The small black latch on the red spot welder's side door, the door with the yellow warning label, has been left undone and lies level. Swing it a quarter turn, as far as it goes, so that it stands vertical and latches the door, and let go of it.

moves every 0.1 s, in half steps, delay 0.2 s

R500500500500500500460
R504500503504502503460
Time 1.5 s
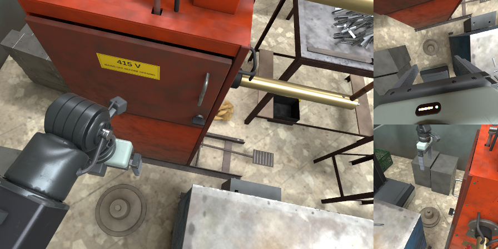C566 R472644283500600500599500483110e463577260

R510498510509506506460
R518496515516512511500
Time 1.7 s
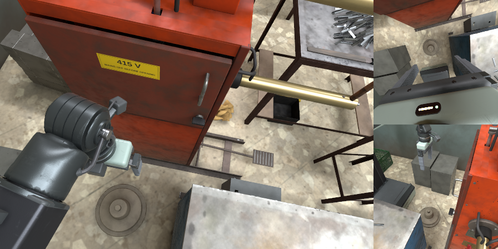C566 R472644283499600500598501483110e463577261

R524494523523516516460
R534486526531522520479
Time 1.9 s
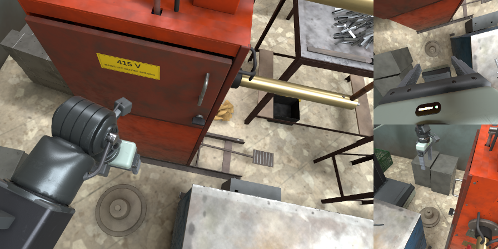C566 R473644284497600503598503481092e465577260

R541476532537528521500
R546464537542530524500
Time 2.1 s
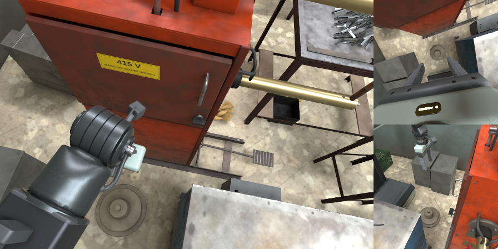C566 R476643287490598514596513474070e470577257

R548452537542532524500
R549444535543532522500
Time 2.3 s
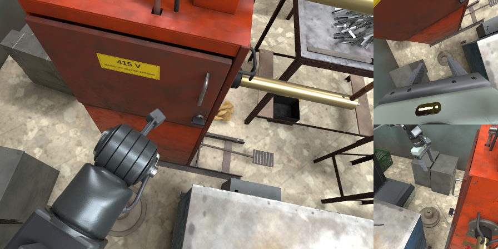C566 R481640291484594530591526466067e477577251

R551436535545532522500
R551430535543532522500
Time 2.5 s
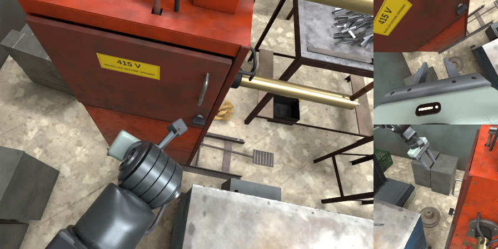C566 R485636294481589542585536462049e484577245

R553424536542534524500
R553418536542534524500
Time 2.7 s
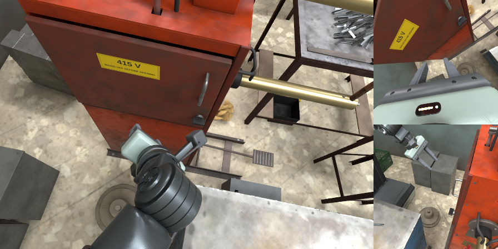C566 R492628299480576561574552459049e489577240

R553414534542532524500
R553412532542530524500
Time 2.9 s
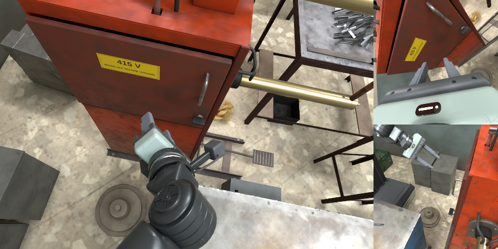C566 R497620303483564574564565459049e493577235

R553410532540530525500
R556412530540530525500
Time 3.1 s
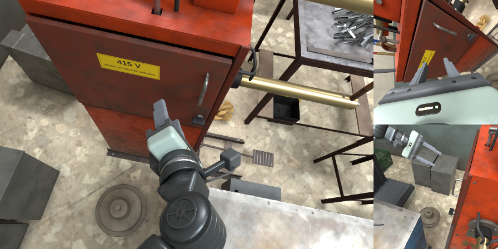C566 R503611307487551585553576462049e495577232

R556412528538530527500
R554414528537528529500
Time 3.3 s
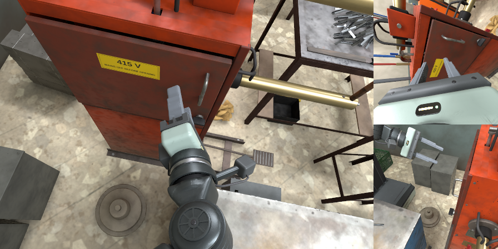C566 R509602310492538592541586469049e498577230

R552420528537526529500
R550430525534524528500
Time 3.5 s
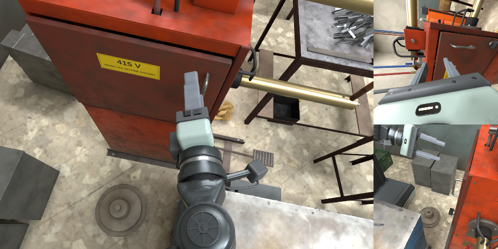C566 R514595312498527596531592475049e499577230

R543442522526522525500
R531456518521516520500
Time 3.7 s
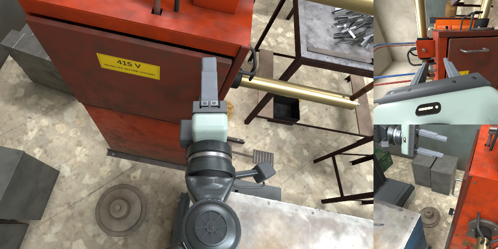C566 R521585316507512599516598487049e500577231

R520470512516510515500
R513482506508506510500
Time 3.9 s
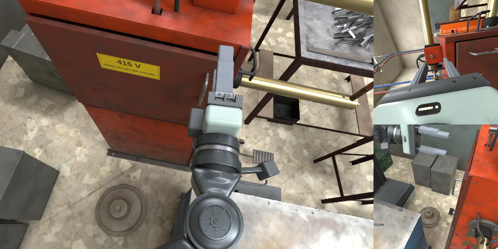C566 R526580318513505599506600494049e501577233

hold
R500494502502502500500
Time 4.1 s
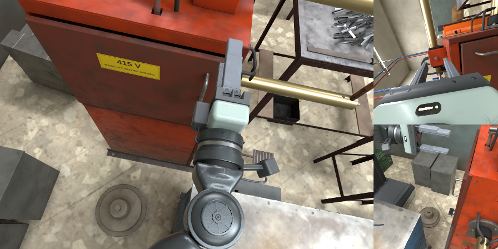C566 R528578319516501599501600499049e501577235

hold
R500500500
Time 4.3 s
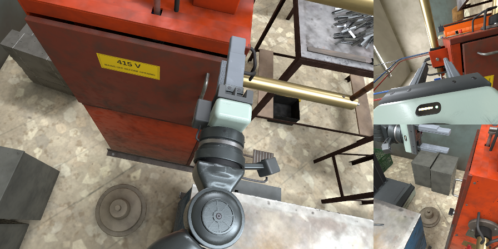C566 R528577319516501599500600499049e501576235

R500502500
R500508500e500510500
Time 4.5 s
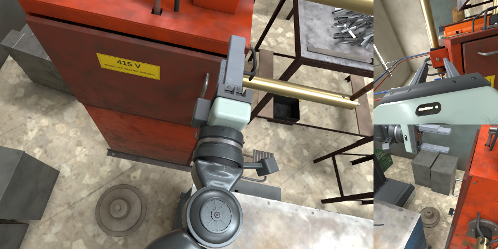C566 R528577320517500599500600500049e501577235

R500516500e500520500
R500524500e500526500
R500530500e500530500
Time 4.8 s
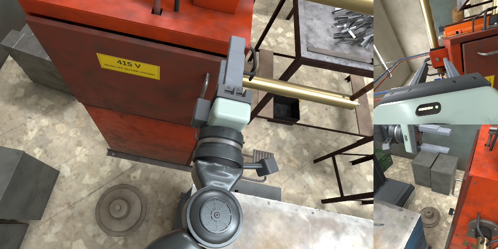C566 R528577320517500599500600500049e501577235

R500538500e500538500
R500544500e500542500
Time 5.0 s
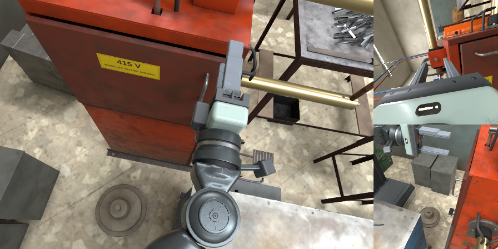C566 R528580320517500599500600500049e501580235

R500550500e500544500
R500556500e500544500
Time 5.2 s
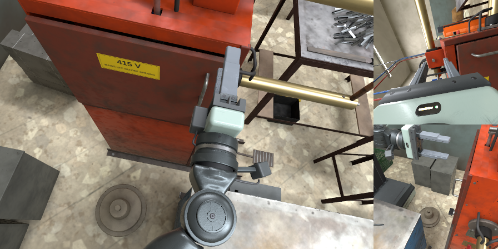C566 R528584320517500599500600500049e501584235

R500554500e500544500
R500550500e500542500
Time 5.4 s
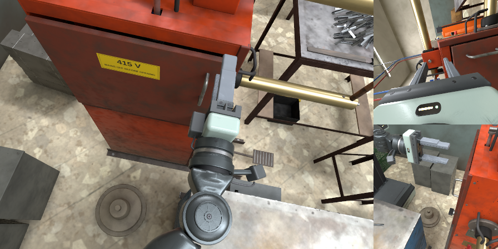C566 R528588320517500599500600500049e501589235

R500550500e500544500
R500548500e500544500
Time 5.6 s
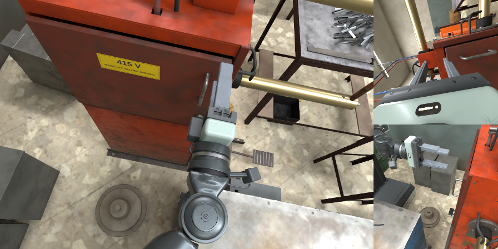C566 R528595320517501599500600499049e501594235

R500546500e500542500
R500546500e500544500
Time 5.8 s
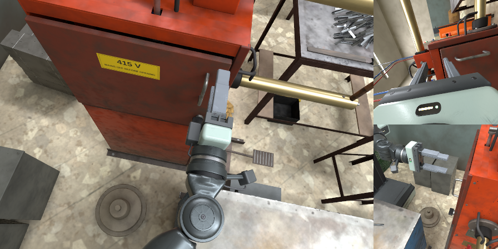C566 R528600320517502599499600498049e501599235

R500548500e500542500
R500548500e500544500
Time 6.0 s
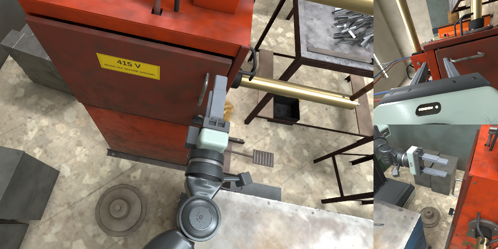C566 R528605320517501599500600499049e501604235

R500548500e500544500
R500548500e500542500
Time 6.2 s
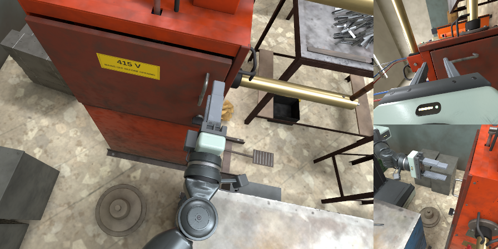C566 R528610320517501599500600499049e501609235

R500548500e500544500
R500548500e500544500
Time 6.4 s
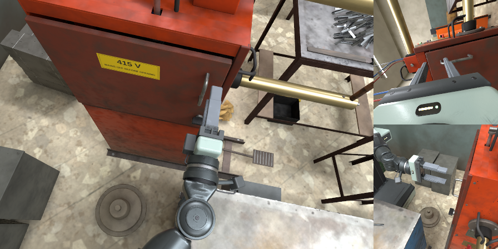C566 R528614320517501599500600499049e501614235

R500548500e500544500
R500550500e500544500
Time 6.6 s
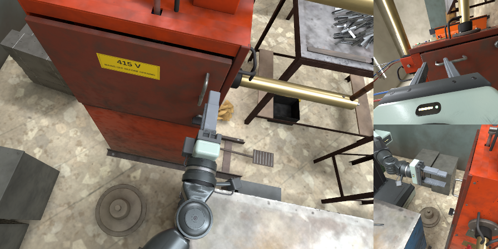C566 R528620320517501599500600499049e501619235

R500548500e500544500
R500546498e500544498
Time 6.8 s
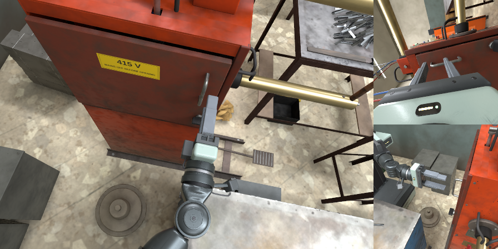C566 R528625320517502599499600499049e501624235

R500548498e500544498
R500546500e500542500
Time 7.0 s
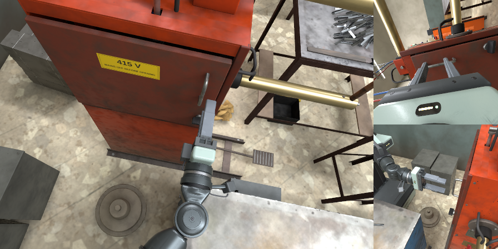C566 R528630320517502599499600498049e501629235

R500546502e500544500
R500550500e500542500
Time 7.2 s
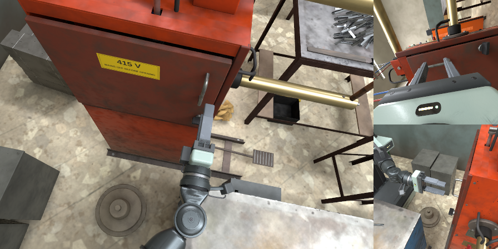C566 R528635319517502599500600499049e501634235

R500548500e500542500
R500548500e500544500
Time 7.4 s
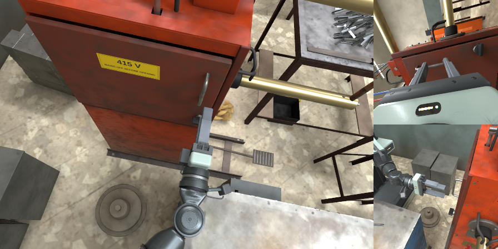C566 R528640320517501599500600499049e501639235

R500548500e500544500
R500546500e500544500
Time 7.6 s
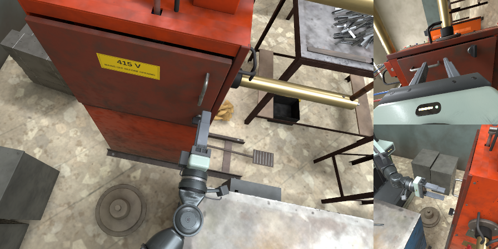C566 R528644320517502599499600498049e501644235

R500542500e500544500
R500536500e500544500
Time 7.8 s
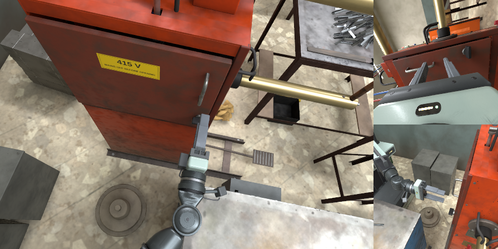C566 R528650320517501599500600499049e501649235

R500528500e500532500
R500518500e500520500
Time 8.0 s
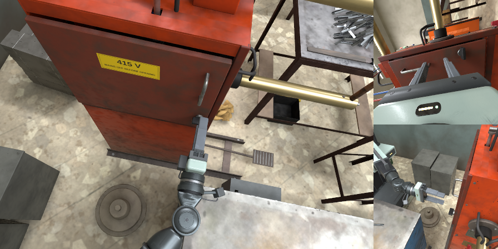C566 R528654320517501599500600499049e501654235

R500508500e500510500
hold
